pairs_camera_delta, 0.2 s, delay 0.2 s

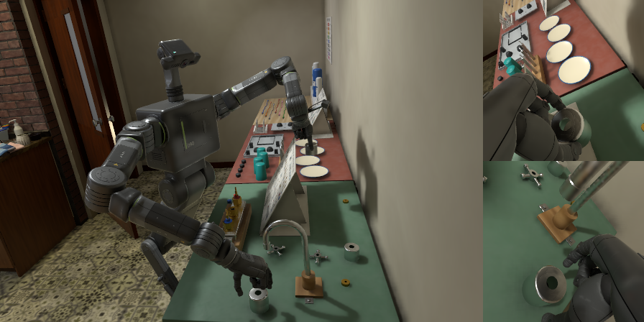R 38 356 937, 11 93 36, 97 -18 14, 46, tips 15 5 124, 15 88 125, 6 44 74, -10 40 66, -21 39 59. L 282 -66 1363, 31 89 33, -9 37 -92, 27, tips 15 -18 124, 15 -75 125, 7 -45 63, -10 -42 56, -22 -42 51. Base. Camera 747, -11 -92 -36

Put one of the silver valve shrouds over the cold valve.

R: position x=+0 y=+0 z=+0 rotation rx=+0.0 ry=-0.1 rz=-0.1 grip=+1 thumb thumb_x=+0 thumb_y=+0 thumb_z=+0 index index_x=+0 index_y=+0 index_z=+0 middle middle_x=+0 middle_y=+0 middle_z=+0 ring ring_x=+0 ring_y=+0 ring_z=-1 little little_x=+0 little_y=+0 little_z=+0 | L: position x=-56 y=-13 z=-66 rotation rx=+2.9 ry=+20.8 rz=+8.2 grip=-15 thumb thumb_x=+1 thumb_y=-18 thumb_z=-3 index index_x=+2 index_y=+18 index_z=-4 middle middle_x=+0 middle_y=+0 middle_z=+0 ring ring_x=+0 ring_y=+1 ring_z=+1 little little_x=+0 little_y=+0 little_z=+0 | base forward=+0 left=+0 turn_left=+0.0
